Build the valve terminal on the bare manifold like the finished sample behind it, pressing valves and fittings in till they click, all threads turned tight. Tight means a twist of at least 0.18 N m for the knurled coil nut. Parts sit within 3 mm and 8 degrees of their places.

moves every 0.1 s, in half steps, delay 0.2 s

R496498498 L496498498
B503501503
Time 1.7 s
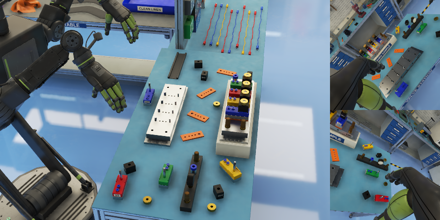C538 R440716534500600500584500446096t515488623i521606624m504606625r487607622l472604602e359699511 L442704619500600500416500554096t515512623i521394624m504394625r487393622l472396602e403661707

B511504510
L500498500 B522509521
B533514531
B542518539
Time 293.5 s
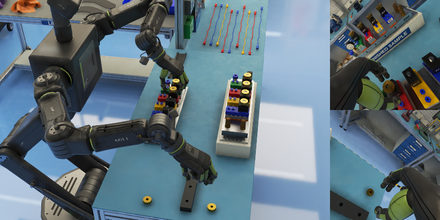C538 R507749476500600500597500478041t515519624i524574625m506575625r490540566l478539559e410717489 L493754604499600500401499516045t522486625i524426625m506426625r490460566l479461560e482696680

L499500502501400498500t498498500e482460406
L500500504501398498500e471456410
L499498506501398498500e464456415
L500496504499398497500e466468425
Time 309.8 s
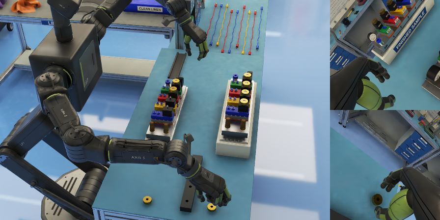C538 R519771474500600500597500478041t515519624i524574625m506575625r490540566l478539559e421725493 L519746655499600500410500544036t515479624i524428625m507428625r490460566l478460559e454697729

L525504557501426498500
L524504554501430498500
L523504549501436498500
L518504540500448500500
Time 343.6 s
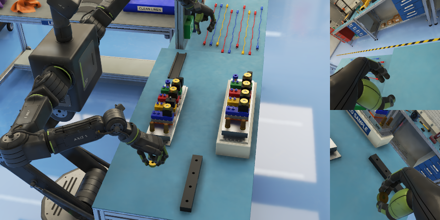C538 R474758513500600499599500514018t515530624i524561625m506564625r490541557l479541551e379718484 L528730676500600500411500455036t515479624i524428625m507428625r490460566l478460559e457689722

R523464621502498501500m499493497r500502499
R523468621500496500500e584438519
R523470621e588432530
R523472621503498499500e590434540
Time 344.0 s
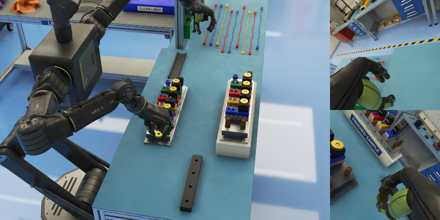C538 R480750539499600499599501516018t515530624i524561625m506564625r490543556l478542551e397706487 L528730676500600500411500455036t515479624i524428625m507428625r490460566l478460559e457689722

R522476622503498499500e593440551
R523480621502498501500e594444562
R523490621502498501500e594452571
R520496617501496498500e587462577
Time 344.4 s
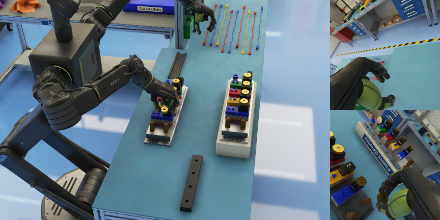C538 R485745565499600499598501517018t515530624i524561625m506564625r490543556l478542550e417692498 L528730676500600500411500455036t515479624i524428625m507428625r490460566l478460559e457689723

R516508595e570478566
R512518566e553492551
R506520534502500501500e531502528
R501516512e514504512
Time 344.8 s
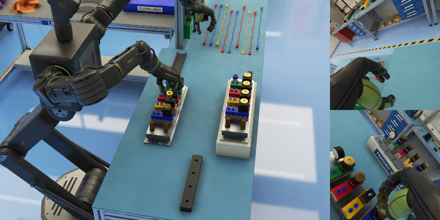C538 R490747586500600499598500519018t515530624i524561625m506564625r490543556l478542550e433686513 L528730676500600500411500455036t515479624i524428625m507428625r490460566l478460559e457689723

R497508501
hold
hold
hold
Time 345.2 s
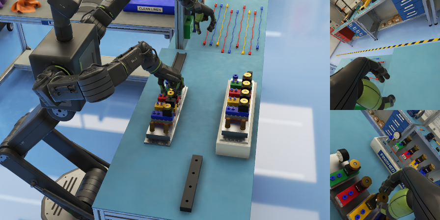C538 R490749588499600500598501519018t515530624i524561625m506564625r490543556l478542550e435687514 L528730676500600500411500455036t515479624i524428625m507428625r490460566l478460559e457689723

hold
hold
R496498494
hold
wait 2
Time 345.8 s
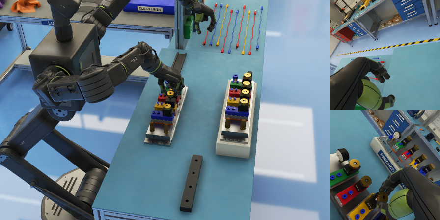C538 R490749588499600500598501519018t515530624i524561625m506564625r490543556l478542550e434687514 L528730676500600500411500455036t515479624i524428625m507428625r490460566l478460559e457689723

hold
R497500501499500497500
R496504503
R496506503
R497508501
R496510498
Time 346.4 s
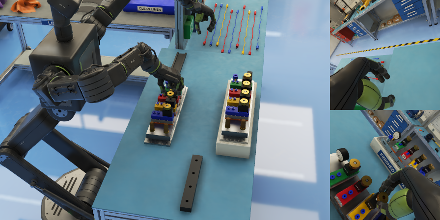C538 R490750588500600499598500519018t515530624i524561625m506564625r490543556l478542550e435687514 L528730676500600500411500455036t515479624i524428625m507428625r490460566l478460559e457689723

R496510498
R499508497
R498508499
R496510498
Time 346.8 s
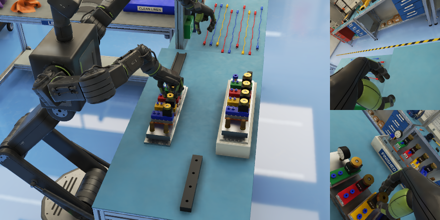C538 R490753588500600499598500519018t515530624i524561625m506564625r490543556l478542550e436688514 L528730676500600500411500455036t515479624i524428625m507428625r490460566l478460559e457689723

R496512498
R498498499i499496499m500493497
hold
hold
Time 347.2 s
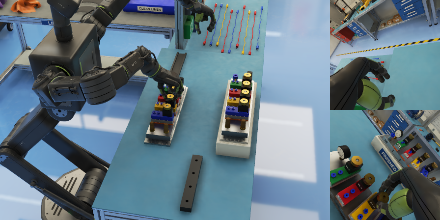C538 R490754588501600500598499519017t515530624i523561625m505563625r490543556l478542550e436689514 L528730676500600500411500455036t515479624i524428625m507428625r490460566l478460559e457689723

hold
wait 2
R499498497498514499500
R499500497498530499500
R498502499500536500500
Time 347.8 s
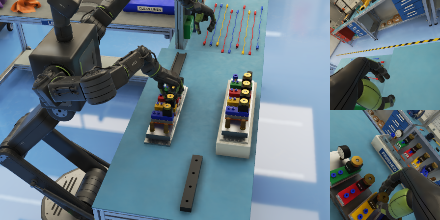C538 R490753588500600499598500518018t515530624i523561625m506563625r490543556l478542550e437688515 L528730676500600500411500455036t515479624i524428625m507428625r490460566l478460559e457689723

R498502499500538500500
R499502497500538500500
R498502499500534500500e514484534
R498502499500522500500
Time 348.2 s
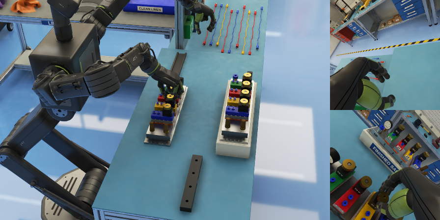C538 R490753588501600499600499491018t515530624i523561625m506563624r490543556l478542550e440686521 L528730676500600500411500455036t515479624i524428625m507428625r490460566l478460559e457689723

hold
hold
R511502505502500501500t501510497i500497499m500495498
R525504512503500504500t500504499i500499499m500498499
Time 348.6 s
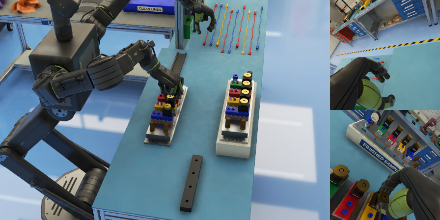C538 R490753588501600499597499477018t515530624i523561625m506563624r490543556l478542550e441684524 L528730676500600500411500455036t515479624i524428625m507428625r490460566l478460559e457689722

R538502508t501500500i500503501m500502501
R545500495t501500500i500506501m500506501
R538500477t498498499i500507501m500508501
R523498462t497491499i500514500m500512500r500498504l500498504
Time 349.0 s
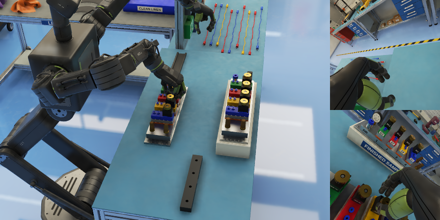C538 R495754590499600500597501477022t517525625i523561625m506563624r490543556l478542550e444686527 L528730677500600500411500455036t515479624i524428625m507428625r490460566l478460559e457689722

R501498458t495490499l500499503
R479498465t493488499r500498507l501498506
R464500482t491486500r500499505l501499503e482492482
R461502503t493483501m501501501r500500503l500500502
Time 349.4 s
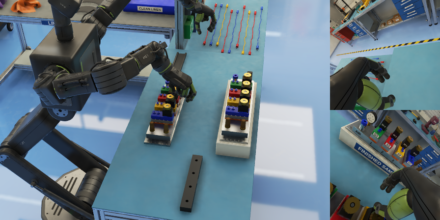C538 R500754584500600500597500476033t520527623i523574625m506575625r490541559l478540553e441687521 L529730676500600500411500455036t515479624i524428625m507428625r490460566l478460559e457689722

R468500524t498484501r500500502l500500502
R483498534t501492501r500500502
R503500530t503503501
R518500522t504507501r500500502l500500502
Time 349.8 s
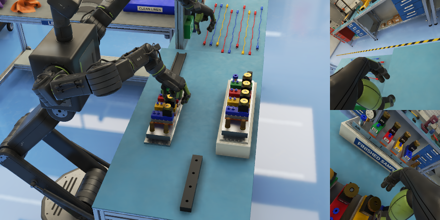C538 R494754585500600500597500477051t511510624i523576625m506576625r490541563l478540557e441686523 L528730676500600500411500455036t515479624i524428625m507428625r490460566l478460559e457689723

R527498509t503508500
R531496495t502507500
R527496478t500509500
R516498463t498510499
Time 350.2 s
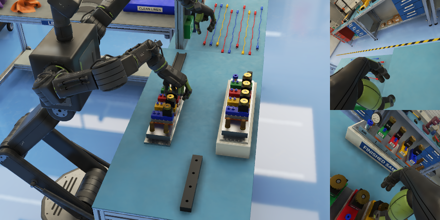C538 R498754590499600500597501477051t516510625i523576625m507576626r490540566l478540559e444687527 L528730676500600500411500455036t515479624i524428625m507428625r490460566l478460559e457689722

R495500460t495509499e482500473
R476500463t490506499e477496471
R463500480t489499500e481494480
R458502499500498500500t491493501
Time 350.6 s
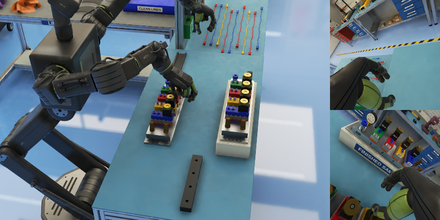C538 R500754584499600500597501477035t521526623i523576625m507576626r490540566l478540559e441687522 L529730677500600500411500454036t515479624i524428625m507428625r490460566l478460559e457689722

R465502521t495489501
R481500533t499487502
R501500534t504489502
R516498530t508493501
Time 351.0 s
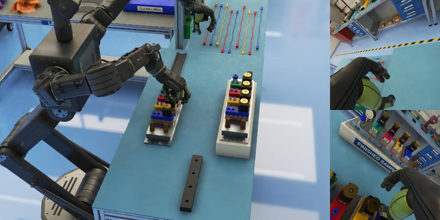C538 R494754585500600500597500477038t507523623i523576625m507576626r490540566l478540559e441686522 L528730676500600500411500455036t515479624i524428625m507428625r490460566l478460559e457689723

R528498516t510499501
R532498498t510504500
R527498478t507509500
R516498463t503511500
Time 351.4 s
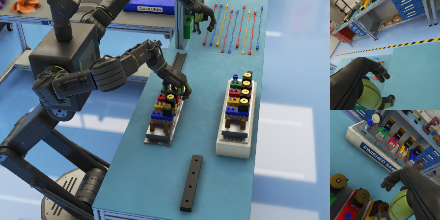C538 R498754590499600500598501478054t514507625i523576625m507576626r490540566l478540559e444687526 L528730677500600500411500455036t515479624i524428625m507428625r490460566l478460559e457689722

R498498459t498512500e482498473
R478498463t492510500
R464500478t490503500
R457504497t487495500
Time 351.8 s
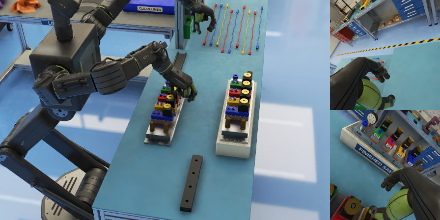C538 R500754585500600501597500477039t528522624i523576625m507576626r490540566l478540559e441687522 L529730677500600500411500454036t515479624i524428625m507428625r490460566l478460559e457689722

R463504517t487488501
R472504531t489483503i501498500m500498500
R473504531t495477504
R471504526t502473505m500498500
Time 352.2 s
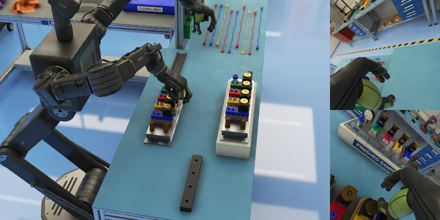C538 R495754584500600500597500476024t510537620i523576625m507576626r490540566l478540559e441686522 L529730676500600500411500455036t515479624i524428625m507428625r490460566l478460559e457689723

R472502515t509474505
R481498502500492500500t510489502
R489496495500456500500t506504500e476510459
R496498496500418500500t504509500e464528433
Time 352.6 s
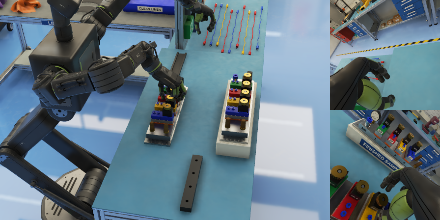C538 R490754588500600500598500478048t510511625i524574625m507574625r490540566l478540559e441685523 L528730677500600500411500454036t515479624i524428625m507428625r490460566l478460559e457689723

R496498494501408498500t502509499
R497496496503412499500
R497496501501416498500
R497496501501420498500
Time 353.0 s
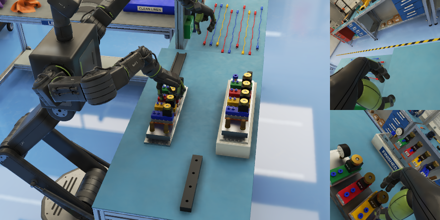C538 R489754588499600499594501534041t515518625i524574625m507574625r490540566l478540559e434693510 L528730676500600500411500455036t515479624i524428625m507428625r490460566l478460559e457689723

R498496499501422498500e504560478
R499498497501418498500e521588488
R497500496501414498500e534598503
R497500496501408498500
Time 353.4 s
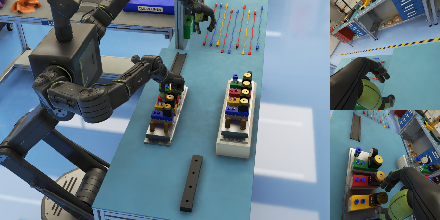C538 R489754588499600499558501581040t515519624i524574625m507574625r490540566l478540559e436707505 L528730676500600500411500455036t515479624i524428625m507428625r490460566l478460559e457689723

R497498496499402497500
R496498500499396497500
R497500501499394497500
R498500499498394499500e555498578
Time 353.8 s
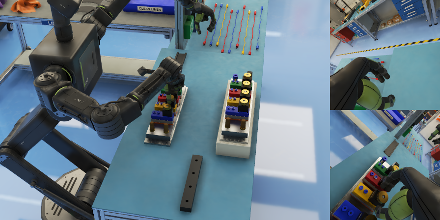C538 R489754587500600499491501600040t515519624i524574625m507574625r490540566l478540559e445719513 L528730676500600500411500455036t515479624i524428625m507428625r490460566l478460559e457689723

R496500498498394499500
R497498496499394497500e546482587
R499500497499394497500e534466584
R499498497496396498500e524438583
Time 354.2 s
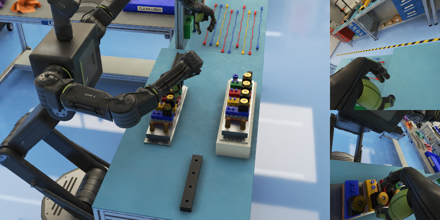C538 R489754588500600501422500563040t515519624i524574625m507574625r490540566l478540559e456718530 L528730676500600500411500455036t515479624i524428625m507428625r490460566l478460559e457689723

R497500496496398498500e509408580
R497498496498416499500e497412565
R498496495498454499500
hold
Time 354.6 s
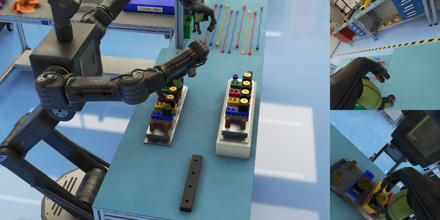C538 R489754587500600500400500491040t515519624i524574625m507574625r490540566l478540559e459702546 L528730676500600500411500455036t515479624i524428625m507428625r490460566l478460559e457689723

hold
hold
R501496503503500499500t500508500i500491500m500490500
R504496506t500511500i500489500m500488500e499494511
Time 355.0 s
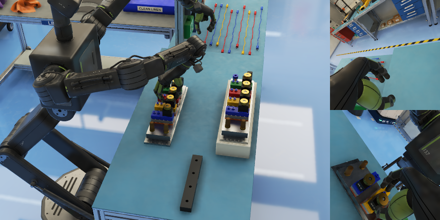C538 R489754587500600499402500479040t515519624i524574625m507574625r490540566l478540559e459701547 L528730676500600500411500455036t515479624i524428625m507428625r490460566l478460559e457689722

Ri500488500m500487499
Rt500510500i499495500m500494499
Rt500499500i499500500m500498499
R499498497500502500500t500504498i499498499m499496498r500500499l501500499
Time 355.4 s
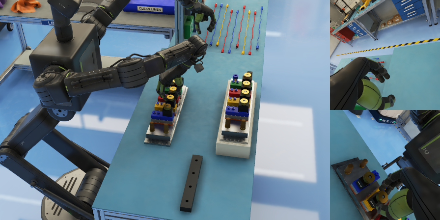C538 R490754588500600501402500479021t515529624i525564626m507565626r490540566l478540559e459700549 L528730676500600500411500455036t515479624i524428625m507428625r490460566l478460559e457689723

R499498497500514500500t501508497i499495498m499493497r500500497l501500497
R498498499500528500500t501510497i499494498
R498498499500542500500t501510497i499493498m500491497r500500497
R498496499500552500500r500500497l501500498e493498474
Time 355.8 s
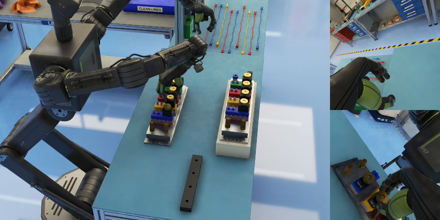C538 R490754588500600500401500486020t515530624i524564625m506564626r490540564l479540558e459700547 L528730676500600500411500455036t515479624i524428625m507428625r490460566l478460559e457689722

R498496499501560498500l501501498
R498496499501570498500r500500497l500500498
R498496499500578500500r500500497l500500498
R497496501502584501500e474518427
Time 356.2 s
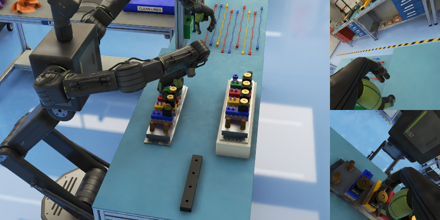C538 R490754588501600500404501527019t515530623i524564625m506564626r490540561l479540555e456700538 L528730676500600500411500455036t515479624i524428625m507428625r490460566l478460559e457689723

R497496501503592499500m500493498r500501497l500501498
R498494499500594500500
R498494499500596500500
R499496502500596500500t501511497r499501499l500501499e444470441
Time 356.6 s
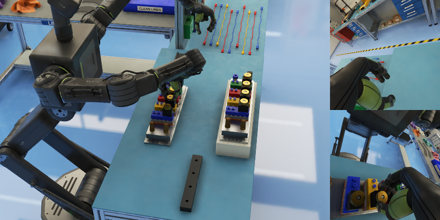C538 R490754588501600500440501580019t515529624i524563625m506563626r490541558l479540553e449702522 L528730676500600500411500455036t515479624i524428625m507428625r490460566l478460559e457689723

R499494502503596499500
R499494502503596499500e444440473
R499496502502594501500r500501499
R501496503500592500500e452396530
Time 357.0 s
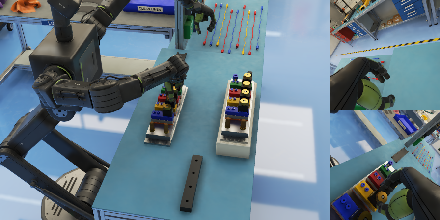C538 R490754588500600499508501600019t515529624i524563625m506562626r490542557l478542551e437693512 L528730676500600500411500455036t515479624i524428625m507428625r490460566l478460559e457689723

R500496504500588500500
R499496506500584500500e456358625
R499496502500572500500e460382639
R500496500500554500500t503513497i499497499m500495497r500501500e475434599
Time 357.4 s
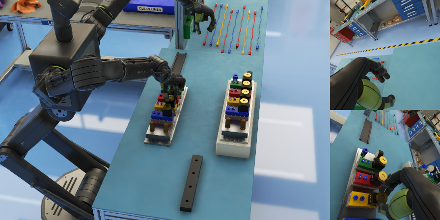C538 R490754588499600499569501572019t514528624i524562625m506562626r490542556l478542551e427667527 L528730676500600500411500455036t515479624i524428625m507428625r490460566l478460559e457689723

R499498502500542500500e490470557
R500498500500538500500e495482542
R500498500500538500500e497486538
R499498502500550500500e502492532
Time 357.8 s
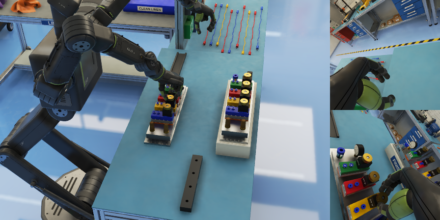C538 R490754588499600499592501540019t513529624i524562625m506563625r490543556l478542551e422657543 L528730676500600500411500455036t515479624i524428625m507428625r490460566l478460559e457689722

R499498502500570500500e517504520
R502498501500584500500e533518510
R502498501500592500500e551532505
R502498501500596500500e564544505
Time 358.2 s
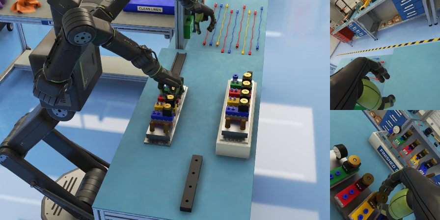C538 R490754588499600499600501498019t513529624i524563625m506563625r490543556l478542551e425657547 L528730676500600500411500455036t515479624i524428625m507428625r490460566l478460559e457689723

R502498501500598500500t505512497e574556508
R500498500500598500500e577568507
R500498500499598502500e575576510
R501498498501598503500
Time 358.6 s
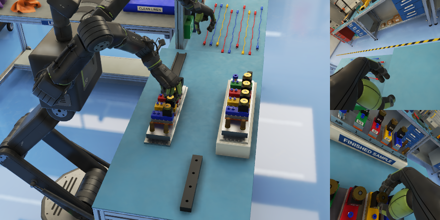C538 R490754588500600500574500433019t512529624i524562625m507563625r490543556l478542551e440668548 L528730676500600500411500455036t515479624i524428625m507428625r490460566l478460559e457689722

R499498497501598503500t509512497m499494498
R498498499500582500500e531534533
R500498500500546500500t513512497
Rt506510498i500498500
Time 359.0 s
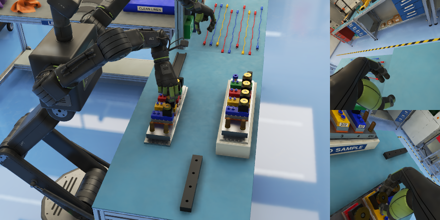C538 R490753588500600500512500401019t510529624i523562625m506564625r490543556l478542551e449678555 L528730676500600500411500455036t515479624i524428625m507428625r490460566l478460559e457689722

Rt504511497m500491497
hold
Rt502512497i499498499
hold
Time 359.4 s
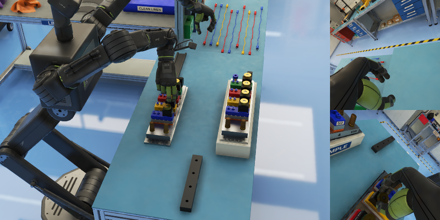C538 R491753588500600500500500400019t517529624i524561625m506565626r490543556l478542551e450679555 L528730676500600500411500455036t515479624i524428625m507428625r490460566l478460559e457689722

R496502500
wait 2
R496500500502510501500
R496500500502520501500t502518494i499494498m499487495e513520500
R496502500500528500500t503525491i499491497m499484493e520530496
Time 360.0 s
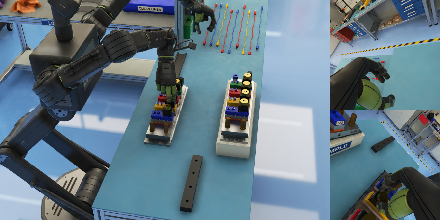C538 R491754588500600500499500400019t516530624i523561625m507565626r490543556l478542551e450679555 L528730676500600500411500455036t515479624i524428625m507428625r490460566l478460559e457689722

R495502497500534500500t504526490i499490497m499483493
R494500499501540503500i499492497e516528504
R494500499501538503500e518534500
R494500499500524500500m498482492
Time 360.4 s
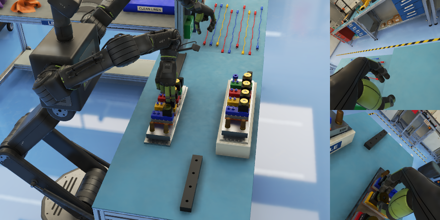C538 R491754588500600500478501402018t514530624i524560624m507565626r490543556l478542551e453685555 L529730676500600500411500455036t515479624i524428625m507428625r490460566l478460559e457689723

hold
Ri498493498m498480491
hold
hold
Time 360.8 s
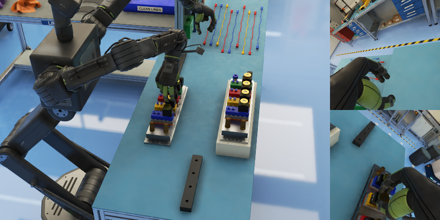C538 R491754587500600500464500407014t518532623i524558623m506565626r490543556l478542551e454687555 L529730676500600500411500455036t515479624i524428625m507428625r490460566l478460559e457689723

Rt500524491m501482492
R491500500502504501500
R493500501502514501500
R493500501501524503500e503504513
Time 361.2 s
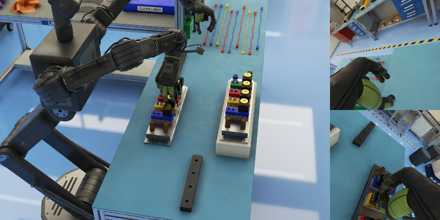C538 R491754587500600500464501407014t518532623i524558624m506564626r490543556l478542551e454687555 L529730676500600500411500455036t515479624i524428625m507428625r490460566l478460559e457689723

R493500501501536503500e489474539
R493500501501542503500e480456559
R492500503500528500500i499496499
Re496492518
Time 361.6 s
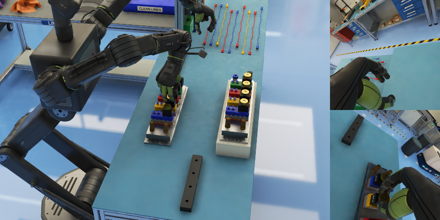C538 R491754587499600501443500418014t514532623i524557623m507565626r490543556l478542551e452682562 L529730676500600500411500455036t515479624i524428625m507428625r490460566l478460559e457689723

Rt504525490m498480491
R492500503502502501500
hold
hold
